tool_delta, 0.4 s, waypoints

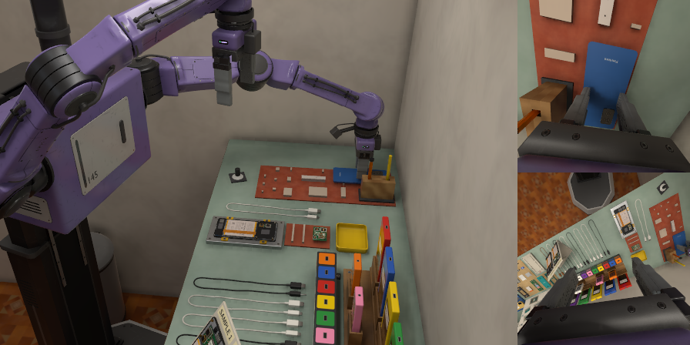R -43 462 972, 0 100 0, 39 0 92, 94. L 304 916 1366, 0 100 0, 10 0 100, 47. Base. Camera 955, 0 56 83, 100 0 0

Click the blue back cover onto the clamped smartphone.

R500500500 L501499514500500501536 B500500500
